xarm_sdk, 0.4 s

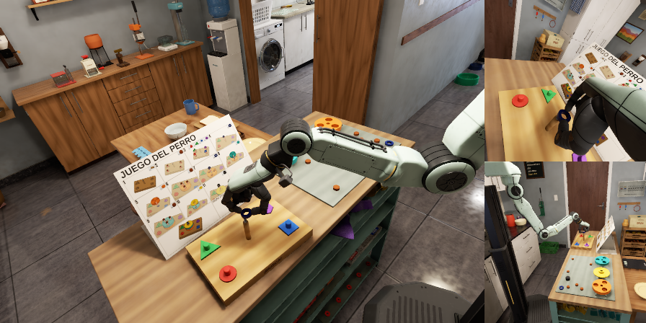R 665 231 1032, 2 13 -99, 98 21 4, 13, tips 22 34 129, 23 77 131, 9 54 76, -14 52 68. Base. Camera 388 665 1590, 42 -69 -59, -89 -43 -13
arm.set_servo_cartesian([665.0, 231.2, 1031.7, 177.4, -6.9, 102.7])
arm.set_gripper_position(93)
arm.move_thumb(22.4, 34.0, 128.8)
arm.move_index(23.5, 77.2, 131.3)
arm.move_middle(8.5, 54.4, 76.1)
arm.move_ring(-13.6, 51.8, 67.8)
base.move(0.0, 0.0, 0.0)

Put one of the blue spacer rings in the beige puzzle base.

arm.set_servo_cartesian([667.0, 239.9, 1025.5, 177.1, -7.1, 102.7])
arm.set_gripper_position(0)
arm.move_thumb(22.4, 38.0, 127.4)
arm.move_index(24.0, 72.2, 128.8)
arm.move_middle(8.3, 53.9, 76.5)
arm.move_ring(-13.6, 51.3, 68.1)
